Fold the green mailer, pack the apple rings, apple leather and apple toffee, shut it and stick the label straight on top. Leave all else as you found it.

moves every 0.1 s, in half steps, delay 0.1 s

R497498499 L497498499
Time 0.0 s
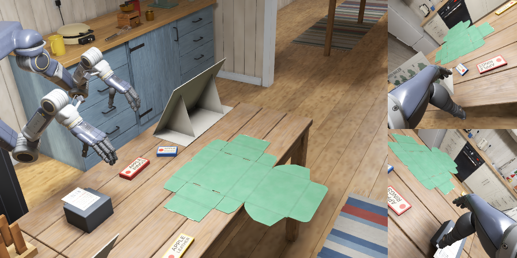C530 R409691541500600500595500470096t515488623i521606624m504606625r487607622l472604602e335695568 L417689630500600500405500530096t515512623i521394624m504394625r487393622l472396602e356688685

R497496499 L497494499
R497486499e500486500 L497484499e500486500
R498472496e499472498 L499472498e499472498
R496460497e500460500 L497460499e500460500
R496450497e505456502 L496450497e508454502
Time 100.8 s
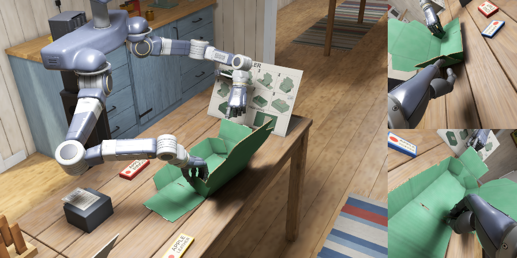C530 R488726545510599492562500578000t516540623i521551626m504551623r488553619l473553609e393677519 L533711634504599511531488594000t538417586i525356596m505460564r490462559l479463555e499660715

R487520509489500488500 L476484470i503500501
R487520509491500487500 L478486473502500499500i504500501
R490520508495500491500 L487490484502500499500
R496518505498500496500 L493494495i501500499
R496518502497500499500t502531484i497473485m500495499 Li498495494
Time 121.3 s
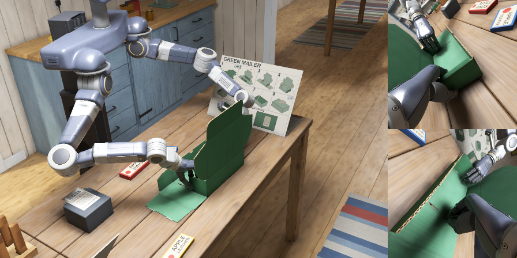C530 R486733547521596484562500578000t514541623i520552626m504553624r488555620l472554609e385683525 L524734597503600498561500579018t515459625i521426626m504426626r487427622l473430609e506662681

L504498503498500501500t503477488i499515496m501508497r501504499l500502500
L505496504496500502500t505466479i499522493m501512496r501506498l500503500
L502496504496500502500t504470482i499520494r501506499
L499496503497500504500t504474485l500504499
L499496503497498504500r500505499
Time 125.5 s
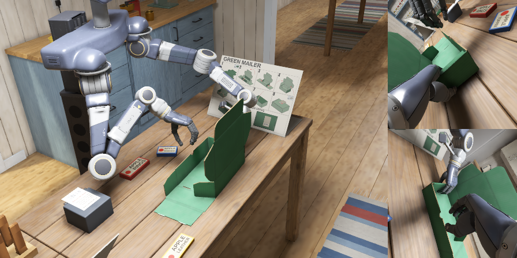C530 R482706582513596476599490512026t515527625i520568626m504567626r487568621l473570609e409701540 L525734599499600493561506579003t516451622i520432625m504433624r488434621l472434609e505664683

R533512527492492486500
R539514533491490484500t500506500i500494500m500494500r500495500l500495500
R539514533493490483500t500506500i500494500m500494500r500495500l500495500
R538514532493490483500t500506500i500494500m500494500r500495500l500495500
R537514530493492483500t500506500i500494500m500494500r500495500l500495500
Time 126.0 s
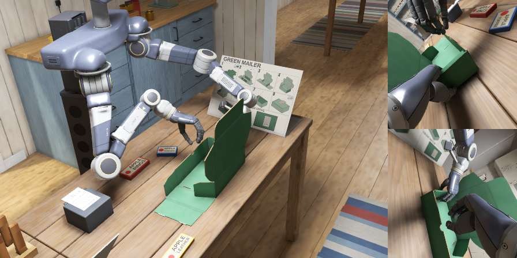C530 R492710589526592471596479520009t515535625i521559626m504559626r487561622l473563609e413702541 L525734599499600493561506579003t516451622i520433625m503433624r487435621l472435609e505664683

R535512531495492487500t500506500i500494500m500494500r500495500l500495500
R532510533496494489500t500506500i500494500m500494500r500495500l500495500
R528508535496496493500t501511496i499493497m500496498r500494500l500494500
R524508535498498496500t502523490i499487495m500493497
R522508536t503523490i499487495m500494497
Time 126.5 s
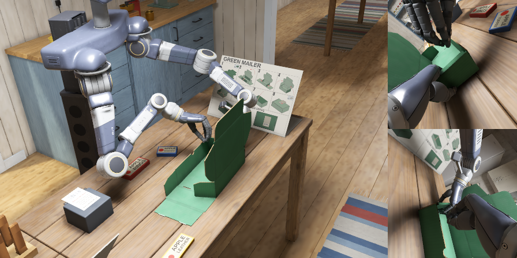C530 R502713598536588468592472527000t515543624i521552626m504551625r487553622l473554610e419704547 L525734599499600493561506579003t516451622i520433625m503433624r487435621l472435609e505664683

R518506533501498497500t502517493i499489496m500495498
R510502522t501505498i498494498m500499499 Lt500479489
Rt500499500i499497499m501500500
hold
Rt501502499i500497499
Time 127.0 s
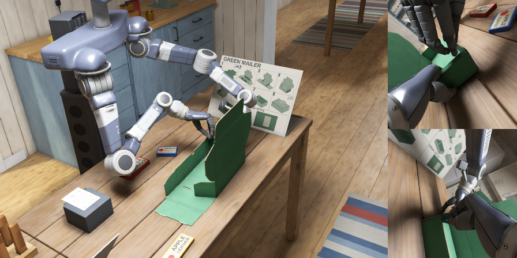C530 R506714603537587469592471528000t514543624i521552626m504551625r487551622l473553609e423705551 L525734599499600493561506579003t516451622i520433625m503434624r487435621l472435609e505664683

hold
Rt500504499
R498506501
R498518501
R497520499
R497512499t500503498
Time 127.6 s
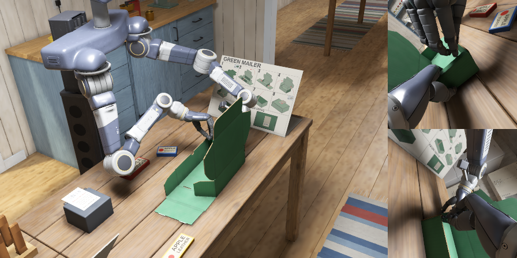C530 R506716603537587469592471528000t514543624i522552626m504551625r487551622l473553609e421706550 L525734599499600493561506579003t516452622i520433625m503434624r487435620l472435609e505664683

hold
Lt500477488i500519493
hold
hold
R498506501
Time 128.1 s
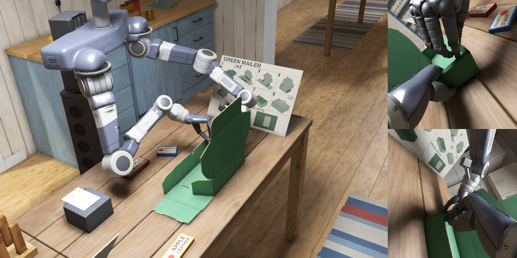C530 R506717603537587469592471528000t514542623i522551626m504551625r487551622l473553609e421706550 L525734599499600493561506579003t516452622i521433625m503434624r487435621l472435609e505664683

R498514501
R498518501
R498518501
R498520501
R499520503t502510497i500495498m500498499
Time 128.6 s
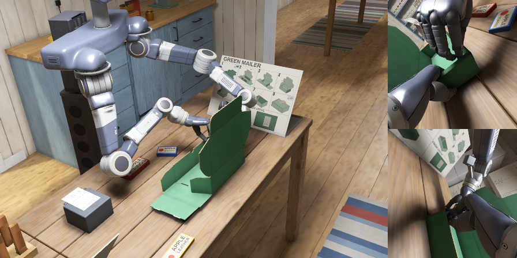C530 R506720603538587469591470527000t514543623i521551626m504551625r487551622l473553609e419706550 L525734599499600493561506579003t515452622i521434625m503434624r487435621l472435609e505664683

R499518503t504524490i499488495m500494497
Rt507535480i498481490m500490494
R498512505t507534480m501489494
R498506505t507528484i497485492m502489494
Rt508528483i498484492
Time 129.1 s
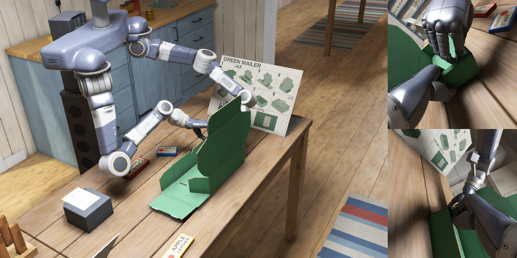C530 R506723603538587469591470528000t512551621i520546624m504553626r487551622l473553609e418706549 L525734599499600493561506579003t515452622i521434625m503434624r487434621l472434609e505664683

R497508504m501487493
R497514504t507526485i498486492m501488494
Rt506524486i498487493
R498510505t507525485i498487493
R500498504t507526485i498486493
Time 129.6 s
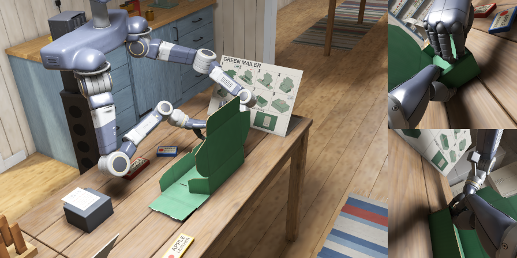C530 R505723603538587469591470527000t512552621i521546624m505554626r487551622l473553609e418706549 L525734599499600493561506579003t515453622i521434625m503434624r487434621l472434609e505664683

R500482504
R498470505t507524486i498486493e517500506
R496466502t506521488i498488494m500488495e518498504
R497476499e511498503
Re505498502
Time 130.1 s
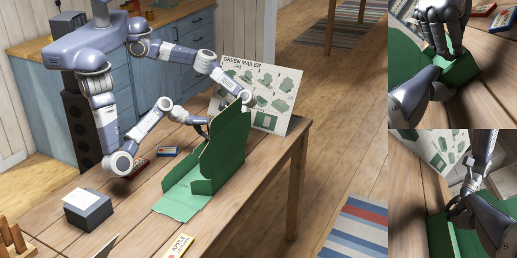C530 R506717603537587469592471528000t513552621i522547624m504554626r487551622l473553609e421706550 L525734599499600493561506579003t515452622i521434625m503434624r487435621l472434609e505664683

Rt505517491i498490495m501490495
R498500501t505516492i498491496
Rt505517491i498491495
R498494501t505514493i498492496m502492496
R498484501t504509496i500495498m501494497 Lt501476488m501506498l501502499
R499478503t503505497i501497500m501494498
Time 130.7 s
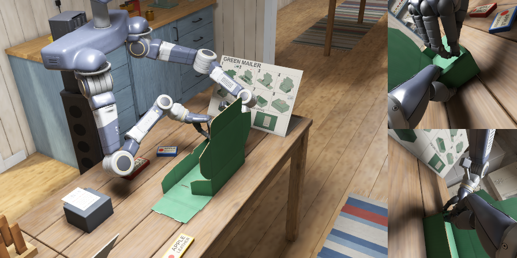C530 R506715603537587469591471528000t512551621i521547624m503554626r487551622l473553609e422706550 L525734599499600493561506579003t515452622i521434625m504434624r487435621l473435609e505664683

R501484506t502498500i502501501m500496499
R503498510t501495501i501503501m500498499
R501516506t500494501
R499522503
R497514499t500498500i501503501
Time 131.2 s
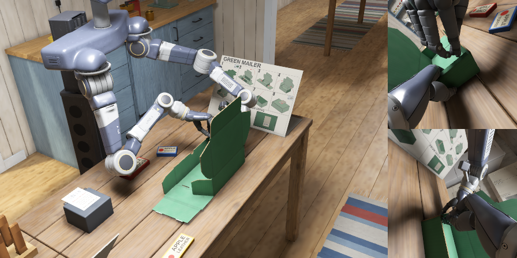C530 R507716604537587469592471528000t512547621i522546624m503552626r487551622l473553609e422706552 L525734599499600493561506579003t516452623i521434625m504434625r487435621l473435608e505664683

R498504501m500498500
hold
Rt500498500i502504501
hold
Rm501499499
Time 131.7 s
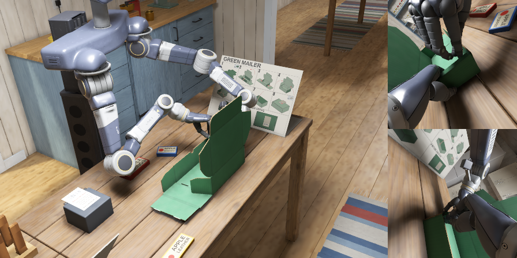C530 R507717604537587469592471528000t512547621i523545624m502552626r487551622l473553609e422706552 L525734599499600493561506579003t516452623i521434625m504434625r487435621l473435608e505664683

R498496501i502505502
R497486499i502506502
R497478499m500499500
R497476499
R498480501t499498500
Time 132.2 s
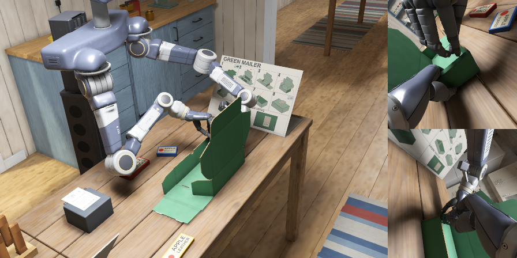C530 R506713604537587469591471528000t512547620i523547625m503552626r487551622l473553609e424706552 L525734599499600493561506579003t516452623i521433625m504434625r487435621l473435608e505664683

R498488501
hold
hold
R501504502
R504508503i502504501
R501516502
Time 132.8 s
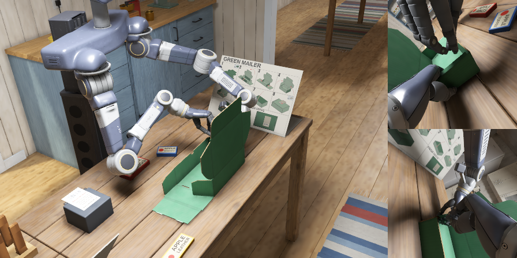C530 R507713605537587469591471528000t512546620i524547625m503552626r487551622l473553609e425706552 L525734599499600493561506579003t516452623i521433625m504434625r487435621l473435608e505664683

R498522501
R498514501
Rr500496500l500496500
hold
hold
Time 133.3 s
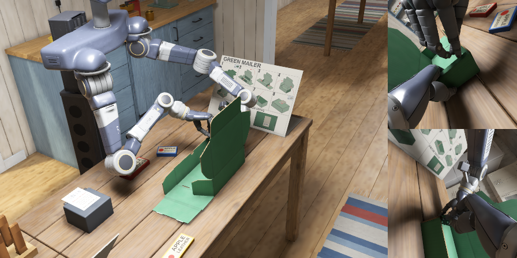C530 R507715605538587469591470528000t512546620i524547625m503552626r487549622l473551610e423706552 L525734599499600493561506579003t516452623i521433625m504434625r487435621l473435608e505664683

R497518499
R497526499
R497534499
R497540499
R497542499m500499499 Lt502476487m500507497l499501500
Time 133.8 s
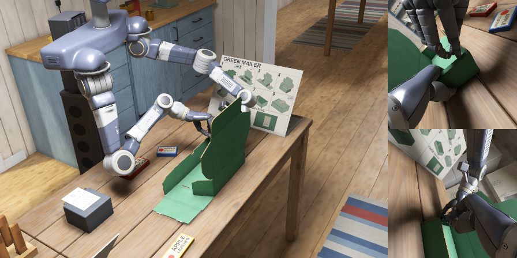C530 R507715605540586470590467527000t512546620i524547624m503552626r487547622l473549609e421707552 L525734599499600493560506579003t515452623i521433625m504434625r487435621l473435608e505664683

hold
hold
R499542498
R497544499
R497546499
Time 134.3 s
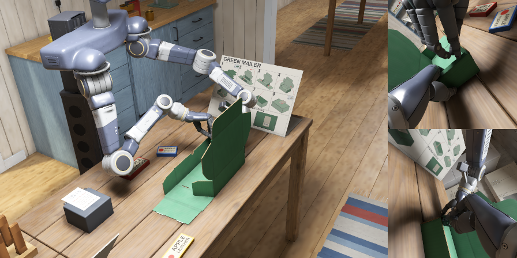C530 R507715605541586470590466527000t512546620i523547625m502551626r487547622l473549609e421707552 L525734599499600493560506579003t515452623i521434625m504434624r487435621l472435609e505664683

R497544499
R497536499
R497528499
R497518499
R497512499
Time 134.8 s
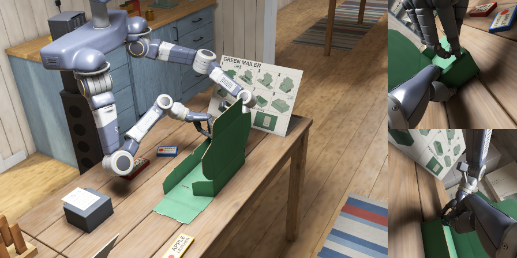C530 R507715605540587470591467527000t512546620i524548625m502551626r487547622l473549609e421707552 L525734599499600493561506579003t515452623i521434625m504434624r487435621l472435609e505664683

R497510499i501503501
hold
Ll501501500
hold
R499510498t499500501
R499502498
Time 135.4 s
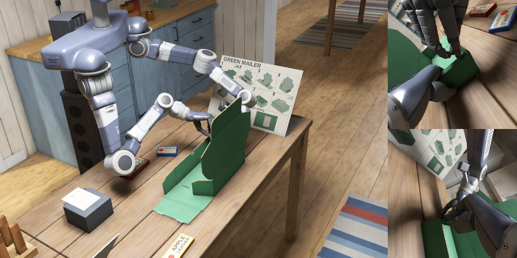C530 R507715605538587470591469528000t512546620i524548625m502551626r487547622l473549609e422707553 L525734599499600493561506579003t516452623i521434625m504434624r487435621l473435609e505664683

R499494498
R499486498t499499500
R498482501r500504500l500502500
R496486502l500504500
hold
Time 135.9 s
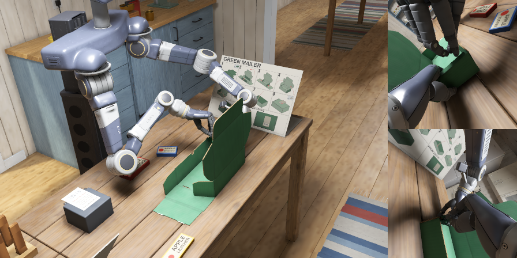C530 R507712605537587469591471528000t512546621i524548625m502552626r487549621l473550609e424706553 L525734599499600493561506579003t516452623i521433625m504434624r487435620l473435609e505664684

hold
hold
R498502496i500502500e501496493
R496508493
R494516494
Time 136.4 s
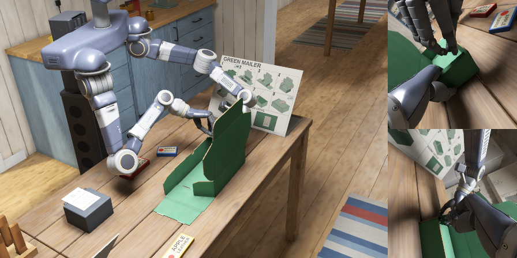C530 R507713604537587469591471528000t512546621i523547625m502552626r487551622l473553609e424706552 L525734599499600493561506579003t516452623i521433625m504434624r487435620l473435609e505664683

R495522498
R498514501
Ri501503501
hold
R498500501
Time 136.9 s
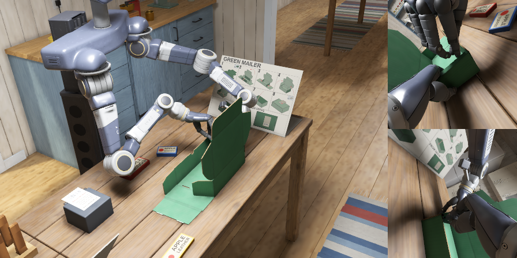C530 R507716604537587469592471528000t511546621i523547625m502552626r487551622l473553609e422706552 L525734599499600493561506579003t516452623i521434625m504434624r487435620l473435609e505664683

hold
hold
R498492501 L497500499t501482491i500516495m500505499r500504499
R498484501 L498502501t500485493i500513496m500503499r500503499
R498480501 L498504501t500487494i499512496m500502499r500502499
R497480499 L498504501t500489495i499511497e500498496
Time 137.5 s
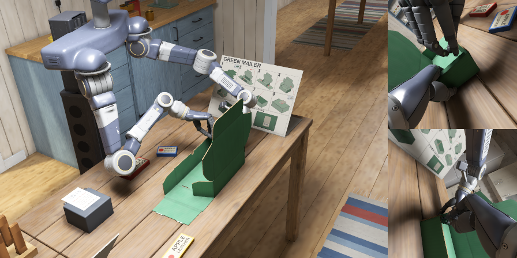C530 R507713604537587469592471528000t511546621i523548625m502552626r487551622l473553609e423706552 L525735599499600493561506579004t516452623i522433625m504434625r487435621l473435609e505664683

L498502501t500490495i499510497m500502499e501496497
R498496501 Lt500491496m500501500r500501500
Li500509497l499500500
Lt499491497
Li500509498l500501500
R498500501i500501500
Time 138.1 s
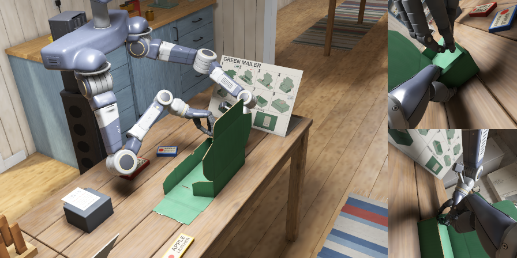C530 R507712604537587469592471528000t511546621i523548625m502552626r487551622l473553609e424706552 L525735599499600493561506579005t516453623i522433625m504433625r487434621l472435609e505664683

R499502503
R500504504
R500502504
R500502504
R500502504
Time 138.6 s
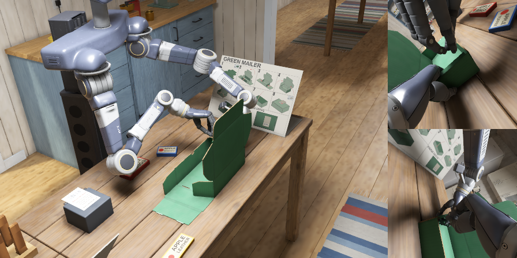C530 R507712605537587469592471528000t511546621i523546624m502552626r487551622l473553609e424706553 L525735599499600493561506579005t515453623i521433625m504433625r487434621l472435609e505664683

R499502503t499499500
Ri501503501
hold
hold
R500502500
R503506501
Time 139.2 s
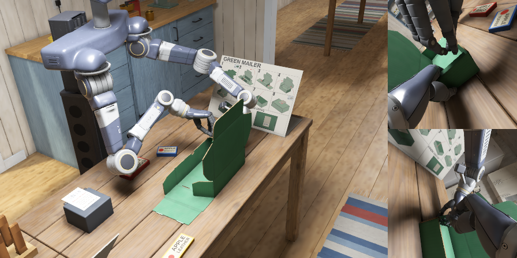C530 R507713605537587469591471528000t511546620i523547625m502552626r487551622l473553609e424706553 L525735599499600493561506579005t515453623i521433625m504433625r487434621l472435609e505664683

R501512502
R498516501i500502501
hold
R497506499r500496500l500497500
R500506500l500496500
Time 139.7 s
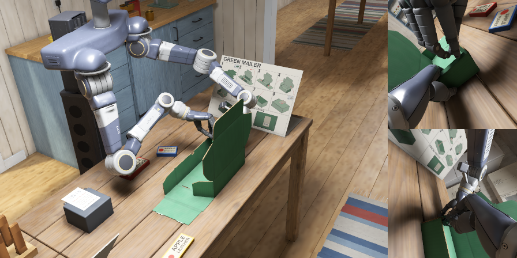C530 R507715605538587469591470528000t511546620i523548625m502552626r487551622l473553609e423707553 L525735599499600493561506579005t515453623i521433625m504433625r487434621l472435609e505664683

hold
hold
R499498498i500501500
R499490498
R499490498r500504500l499502500
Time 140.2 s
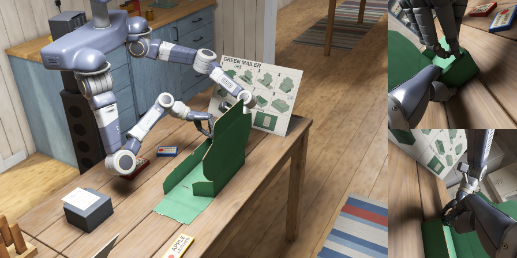C530 R507715605538587469591470528000t511546620i523548625m502552626r487547622l473549609e423707553 L525735599499600493561506579005t515453623i521433625m504433625r487434621l472435609e505664683

R496494497l500504500
hold
Rl500502500
hold
Ri500499500
hold
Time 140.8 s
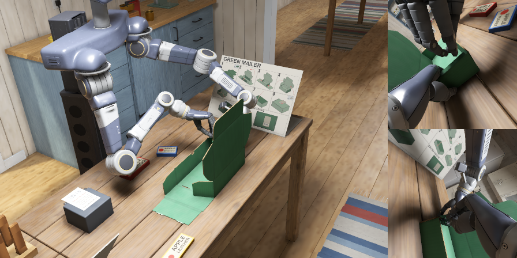C530 R507714604537587469592471528000t511546620i523549625m502552626r487551622l473553609e423707553 L525735599499600493561506579005t515453623i521433625m504433625r487434621l472435609e505664683

R497500499i499499500
R495502498
R496506500
R496508500
R497510499
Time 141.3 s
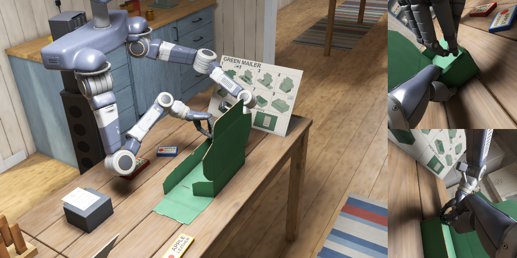C530 R507715604538587469591471528000t511546620i522549625m502552626r487551622l473553609e422707553 L525735599499600493561506579005t515453623i521433625m504433625r487434621l472435609e505664683

R498508501
R498508501
hold
hold
R500516500 L498502501
R499524503 L498504501
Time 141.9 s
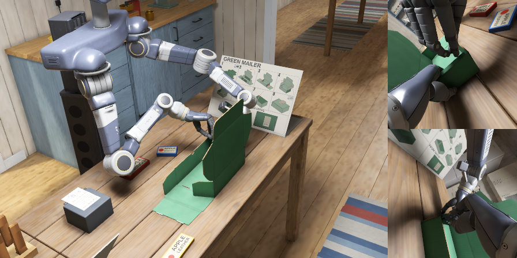C530 R507715604538587469591470528000t511545620i522548625m502552626r487551622l473553609e421707553 L525735599499600493561506579005t515453623i521433625m504433625r487434621l472435609e505664683

R498532501 L498506501
R500538500 L498506501
R501536502
Rm500499500
hold
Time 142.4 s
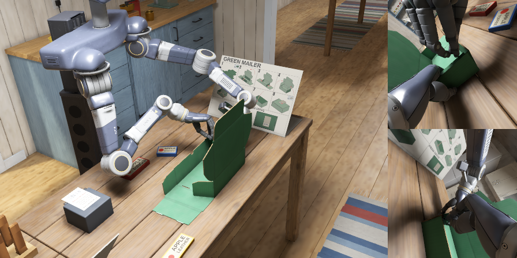C530 R507716604540586470590467527000t511545620i521548625m502552626r487551622l473553609e420707553 L525735599499600493560506579005t515453623i521433625m504433625r487434621l472435609e505664683

Ri501501500
R500534500t500499500
R500538500e500498496
R498542501e500498496
R498544501e496498497
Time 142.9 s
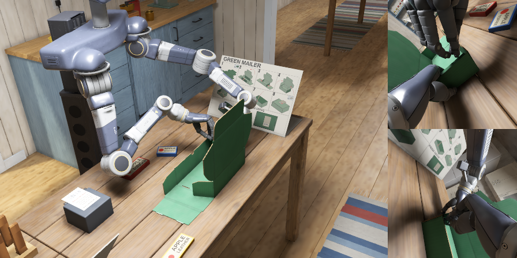C530 R507716604541586470590467527000t510544621i521546624m502552626r487551622l473553609e420707552 L525735599499600493560506579005t515453623i521433625m504433625r487434621l472435609e505664683

R500542500 Lt501491496m501502499l501501500
R500532500
R498522501t500500499i502502501m501499499
R500512500
R498504501
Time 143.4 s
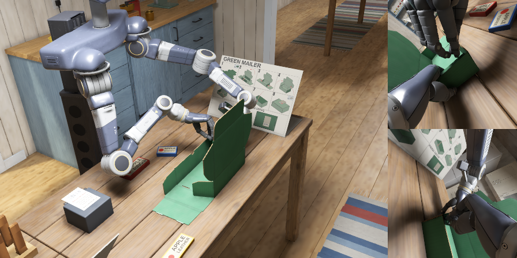C530 R507716604539587470591468527000t510544620i522547625m503551626r487551622l473553609e420707552 L525735599499600493560507579005t515453623i522433625m505433625r487434621l473435609e505664683

R497504504t499500500
R497504504i500501500
hold
hold
R494486494498504501500 L497500499502496499500t501493498i499507498
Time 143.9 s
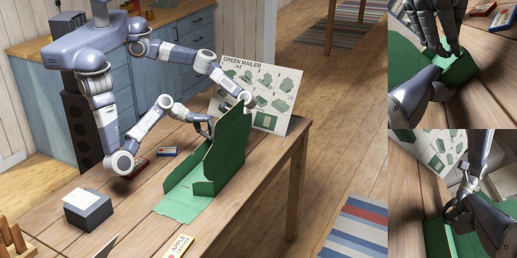C530 R507716604538587469591470527000t511544620i522547624m503552626r487551622l473553609e421707553 L525735599498600493561507579005t515453623i522433625m505433625r487434621l473435609e505664683

R489472483t499494501i501505502m499504500r500505500l499505500 L495498498504494498500t500498499i500502499m500501500r500501500
R474472462501502502500t499484502i500513502m499513500r500512500l499512501 L495496498503494496500t500501500i500499500m500499500r500499500l500499500
R458478441503500505500t499478502i501518501m499516500r500515500l499516500 L494494497503494496500t500502500i500498500m500498500r500498500l500498500
R446478432504496516500t501483501i499516500m501514500r501509500l500512500e458478445 L493492495505492497500t500503500i500496500m500496500r500496500l500496500
R437478432504492528500t502491501i499510499r501508500l501507499e471470443 L493492495505492497500t500503500i500495500m500495500r500495500l500495500
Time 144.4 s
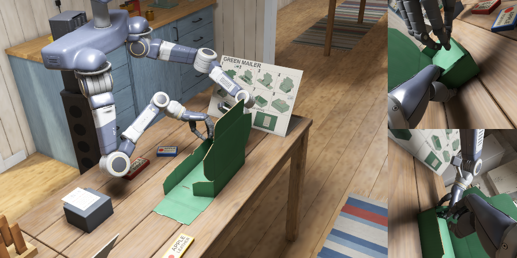C530 R500711595534589469593473526023t510527622i523563626m502565626r487564622l472567610e414704545 L524735599501600496557503582010t515456624i521431625m505432625r487433621l473434609e505662684

R434478434506490536500t502498501r500505500l501504499e474468448 L494494497504494498500t500521500i500489500m500489500r500489500l500489500
R434478434508490539500t502500502 L495488498503494496500t500522500i500493500m500493500r500493500l500493500
R434480431507490537500t502501501i499501500 L492462502500496496500t500517500i500498500m500498500r500498500
R435484428508490535500m501500500 L491436505497498495500i500504500m500503500r500503500e508462527
R438488425509492529500 L489424506496496493500i499505500m500504500e508454532
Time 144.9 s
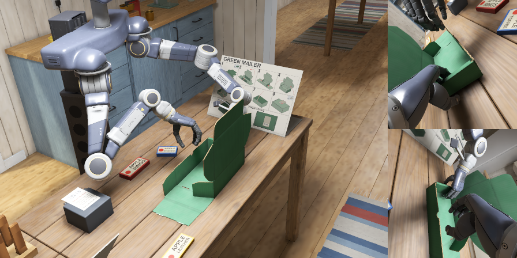C530 R481705576507597478594501534033t513522624i521570626m503570626r487570622l473572609e404696533 L523728598504600498552500585040t515478624i522423625m504423625r487424621l473424609e507656688

R444492419509496525500 L488424507497492495500e506454531
R448500414507500521500t501501501 L480432504501482502500e503458526
R452504412505500518500 L469444501503470510500e503452521
R453506412505502513500t502501501 L459458495504458511500
R457506419505502513500 L450474493503450510500
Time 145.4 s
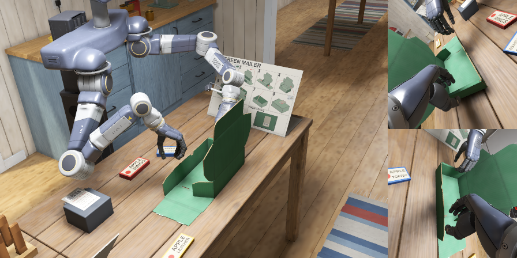C530 R466705554487598485591517537032t514523624i521570626m504571626r487570622l473572609e386692532 L517711599504600499536500593037t515479624i521427625m505426625r487426621l473424609e508642696

R475504450 L444488490501446506500
R490500482 L444498490501448502500e494398476
L453500489500454500500e489388451
R499500503500500500500 L465500490498462501500e482402443
L469502490497466504500e480426443
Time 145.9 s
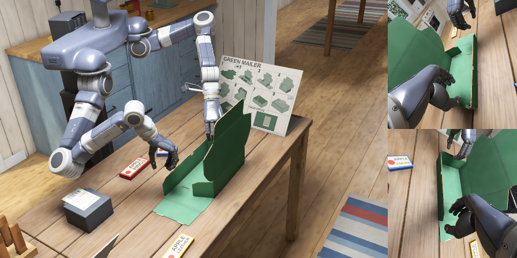C530 R461706544483598487591521537032t515524625i521570626m504571626r487570622l473572609e382691533 L505708596501600501495499600037t515479624i521427625m505426625r487426621l473424609e506622692

L472502490499466503500e486460453
L471502489499462503500e502504474
L472504486497460504500e513534486
L472504483496454502500e514546476
L471504480496448502500e510542460
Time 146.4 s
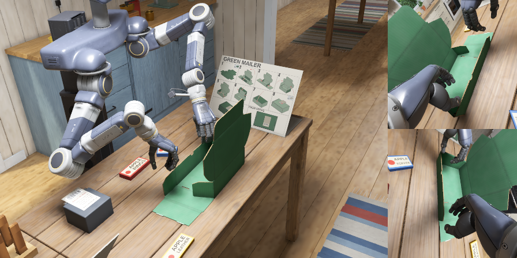C530 R461706545483598487591521537032t515524625i521570626m504571626r487570622l473572609e383691533 L496709592498600500458499591037t515479624i521427625m505426625r487426621l473424609e505618680

L467504477496444502500e505536447
L465504478497444504500e498534435
L473504485498460501500
hold
hold
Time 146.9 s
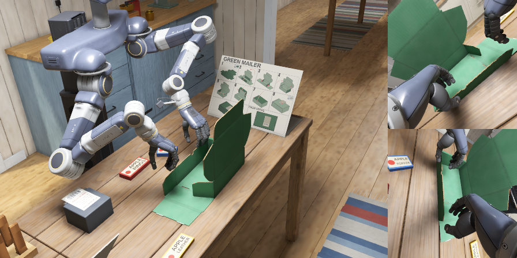C530 R461706544483598487591521537032t515524625i521570626m504571626r487570622l473572609e383691533 L489711587497600496424500565037t515479624i521427625m505426625r487426621l473424609e505625668

hold
hold
hold
L498498501 B500500498
B501500488
